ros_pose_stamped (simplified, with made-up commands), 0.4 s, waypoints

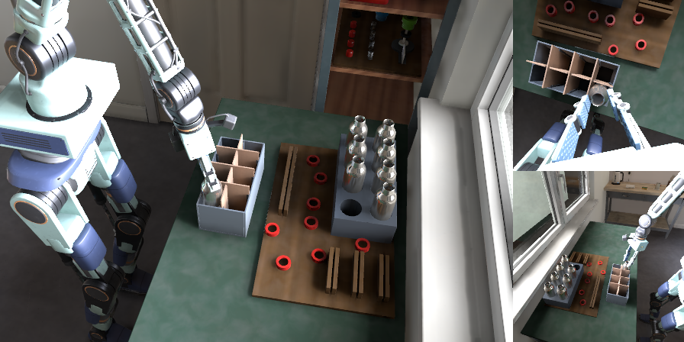R 403 -50 184, 15 9 -98, 54 -84 0, 41. Base. Camera 669 -811 1101, -13 65 -75, 98 21 1
pose: {position: {x: 0.4029, y: -0.0502, z: 0.1841}, orientation: {x: -0.956, y: -0.280, z: -0.085, w: 0.023}}
gripper: {position: 0.0411}
base: {forward: 0.0000, left: 0.0000, turn_left: 0.000}

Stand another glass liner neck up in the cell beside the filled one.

pose: {position: {x: 0.4101, y: -0.0464, z: 0.2033}, orientation: {x: -0.957, y: -0.275, z: -0.085, w: 0.023}}
gripper: {position: 0.0451}
base: {forward: -0.0001, left: -0.0002, turn_left: 0.000}
